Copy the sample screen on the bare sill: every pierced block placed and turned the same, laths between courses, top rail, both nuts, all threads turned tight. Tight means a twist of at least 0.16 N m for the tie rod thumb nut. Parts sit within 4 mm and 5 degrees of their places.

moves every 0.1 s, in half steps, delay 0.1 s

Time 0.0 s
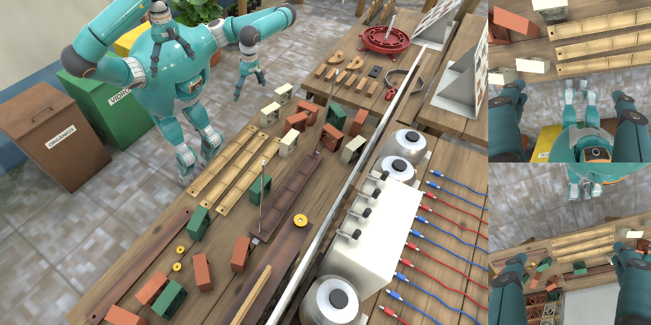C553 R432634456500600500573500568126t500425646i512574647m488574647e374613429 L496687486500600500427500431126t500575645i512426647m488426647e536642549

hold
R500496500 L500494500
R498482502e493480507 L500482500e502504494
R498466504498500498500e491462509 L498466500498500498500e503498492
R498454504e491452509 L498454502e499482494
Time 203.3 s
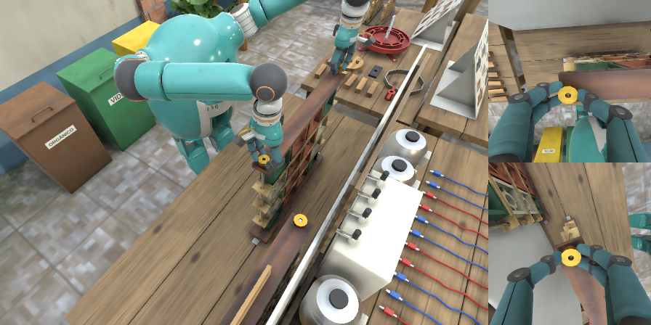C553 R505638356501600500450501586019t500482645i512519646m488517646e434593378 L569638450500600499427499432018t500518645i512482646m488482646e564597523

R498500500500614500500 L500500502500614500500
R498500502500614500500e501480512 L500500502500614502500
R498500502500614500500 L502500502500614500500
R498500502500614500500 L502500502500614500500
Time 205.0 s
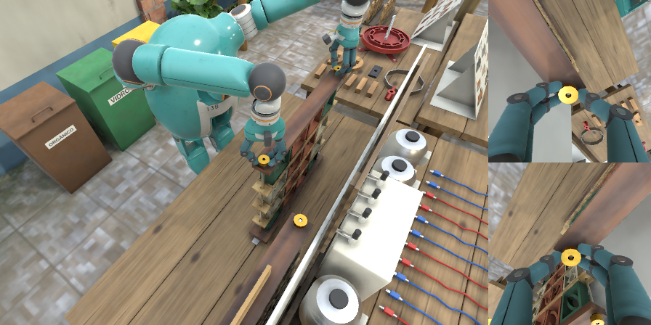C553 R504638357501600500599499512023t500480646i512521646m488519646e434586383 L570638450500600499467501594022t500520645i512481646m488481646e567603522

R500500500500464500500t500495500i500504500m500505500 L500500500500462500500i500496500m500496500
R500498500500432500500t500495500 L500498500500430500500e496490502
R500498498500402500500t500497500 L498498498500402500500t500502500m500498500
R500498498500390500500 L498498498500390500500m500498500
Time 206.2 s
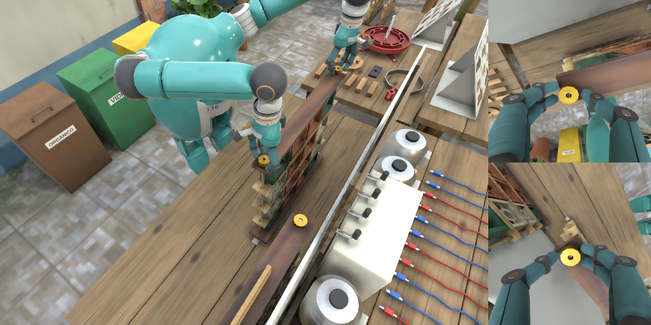C553 R505638356501600500451501587034t500474646i512525646m488525646e434593378 L570638450499600499426499433033t500526645i512475646m488475646e564597523

R500500500500386500500 L502498500500386500500
R500500500500386500500e502506496 L500498500500386500500
R502500502500388500500 L500500500502386500500
R500498502500386500500 L502500500502386500500e490482501
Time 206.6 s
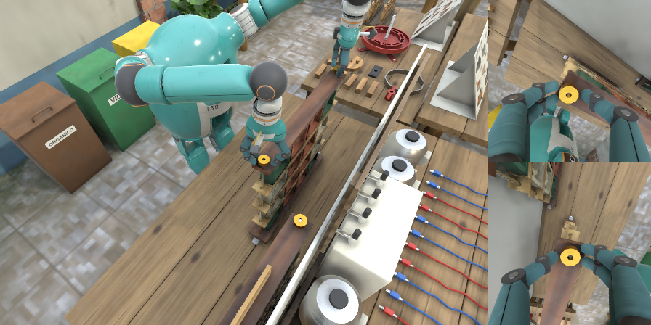C553 R505638357501600500402501521034t500474646i512525646m488525646e434595376 L570637450499600499501499400033t500526645i512475646m488475646e563595523

R500500502500386500500 L502500500500386500500
R500500500500386500500 L500498500500386500500
R498498502500386500500 L500500502500386500500
R498500502500386500500 L502500502500386500500e490484503
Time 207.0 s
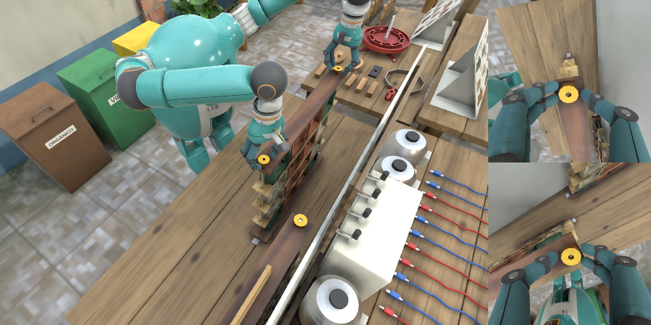C553 R505637357501600500419501441034t500474646i512525646m488525646e434597375 L570637450500600499576500434033t500526645i512475646m488475646e561592524

R500500500500386500500 L502498502500386500500
R500498500500386500500 L500498500500386500500
R498504500500386500500 L500504500502386500500
R498500500500386500500 L500500500502386500500e490484497
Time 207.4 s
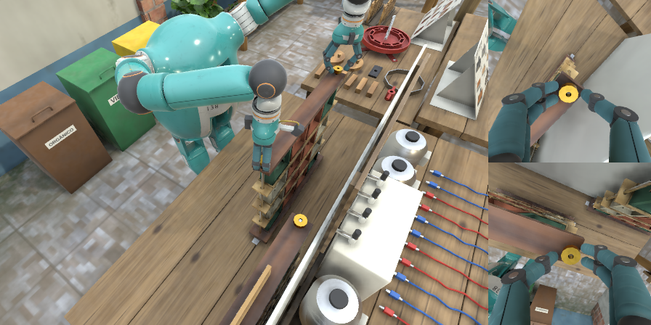C553 R505637357501600500490500400034t500474646i512525646m488525646e434600374 L570637450500600499599500513033t500526645i512475646m488475646e559589524

R498498500500386500500e500502498 L498498502500386500500
R498498500500386500500 L498498502500386500500
R500494500500394500500 L498496502500394500500
R500504498500434502500 L500502500500432500500
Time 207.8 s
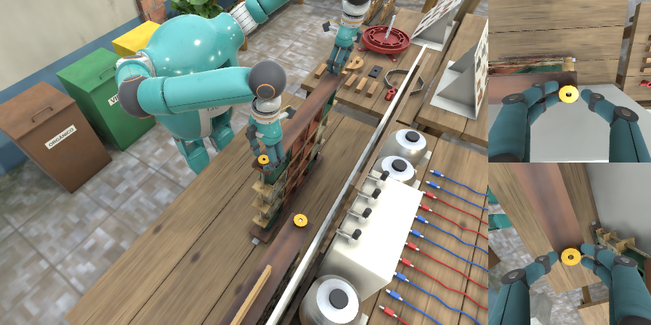C553 R505637357502600500568499427034t500474646i512525646m488525646e434601373 L570637450500600499556501583033t500526645i512475646m488475646e557586524

R500502498500476500500 L500502498500474500500
R500500500500496500500 L500500500
hold
Rt500505500i500496500m500496500 Lt500496500i500503500m500503500
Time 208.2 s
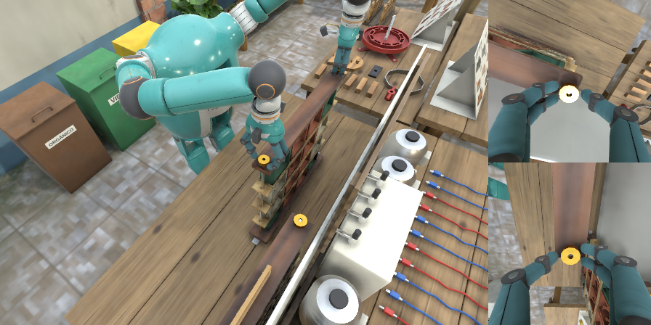C553 R505637357501600500586499450034t500474646i512525646m488525646e434602373 L570637450500600499529501596033t500526645i512475646m488475646e556585524

Ri500490500m500490500 L502500500500502500500t500493500i500506500m500507500
R500500500500502500500t500505500i500494500 Lt500495499i500503500m500504500
R500500500500504500500t500505500i500495500m500495500 L500500500500502500500t500498500
Rt500505500i500501500m500501500 L498500500500504500500m500504500
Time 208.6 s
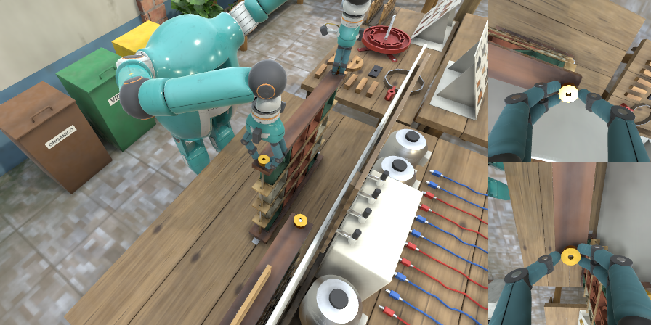C553 R505637357501600500586499449024t500478646i512519647m488519647e435602373 L570637450500600499530501596024t500521645i512479646m488480646e556585524

R500500502500502500500t500504499i500496499m500496499 Lt500501500
R500500500500508500500t500511495i500490497m500489496 L500500500500508500500i500499500m500504500
R500502500500530500500t500513494i500487496m500485495 L500500500500530500500t500496499i500502500m500502499
R500500502500558500500i500489496m500487496 L502500502500558500500t500490497i500507498m500506498
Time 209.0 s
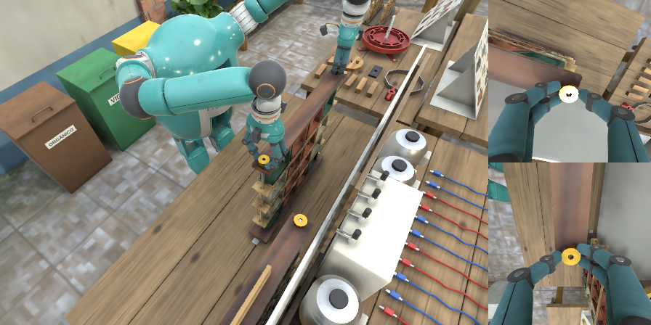C553 R505637357501600500584499446021t500481646i512518647m488519647e435602373 L570637450500600499533501594024t500522645i512479646m488482647e557585524

R500500502500584500500i500489496 L500500502500584500500t500490497
R500500502500602500500t500513495 L500500500500602500500t500491497i500507498m500508497e506508497
R500500502500610500500t500514495i500489496m500487496 L500500500500610500500t500490497i500508498m500510497
R500500502500610500500t500516494i500487496m500486495e498486506 L498500500500610500500t500488495i500510497m500511496
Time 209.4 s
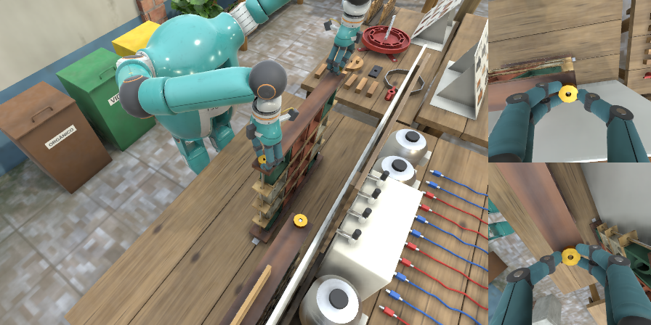C553 R505637357501600500542499409019t500481645i512517646m488518647e435601373 L570637450500600499579500561020t500519645i512481646m488482646e558587524

R502500502500610500500t500517493i500486495m500484494 L500500500500610500500t500485495i500511497m500513496
R500500500500612500500t500518492i500485494 L500500500500612500500t500486495i500509497m500511496
R500500500500612500500 L500500500500612500500
R500500500498612500500t500517493i500485495 L500500500500612500500t500484493i500511496m500513495
